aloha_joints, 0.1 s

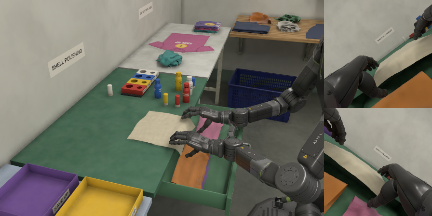R joints 20 10 -45 85 -63 -38 83, 570 -27 769, 74 7 -67, 67 6 74, 90, tips 15 -6 124, 21 100 126, 4 99 125, -12 100 121, -28 99 105. L joints 33 40 -65 96 -49 -44 102, 570 167 780, 72 -8 -69, -69 8 -72, 76, tips 15 -1 124, 21 -92 126, 4 -92 125, -13 -93 122, -28 -94 107. Torso joints 270. Base. Camera 327 1164 1553, 27 -83 -50, -95 -30 -1
[0.574, 0.699, -1.129, 1.668, -0.858, -0.768, 1.777, 0.79, 0.015, -0.001, 0.124, 0.021, -0.092, 0.126, 0.004, -0.092, 0.125, -0.013, -0.093, 0.122, -0.028, -0.094, 0.107, 0.345, 0.173, -0.790, 1.492, -1.100, -0.665, 1.449, 0.94, 0.015, -0.006, 0.124, 0.021, 0.100, 0.126, 0.004, 0.099, 0.125, -0.012, 0.100, 0.121, -0.028, 0.099, 0.105, 0.270, 0.000, 0.000, 0.000]

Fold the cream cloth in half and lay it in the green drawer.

[0.600, 0.670, -1.121, 1.609, -0.853, -0.734, 1.780, 0.79, 0.015, -0.002, 0.124, 0.021, -0.091, 0.126, 0.004, -0.091, 0.125, -0.013, -0.092, 0.122, -0.028, -0.094, 0.107, 0.377, 0.156, -0.781, 1.438, -1.104, -0.644, 1.465, 0.93, 0.015, -0.006, 0.124, 0.021, 0.100, 0.126, 0.004, 0.100, 0.125, -0.012, 0.100, 0.121, -0.028, 0.099, 0.105, 0.270, 0.000, 0.000, 0.000]
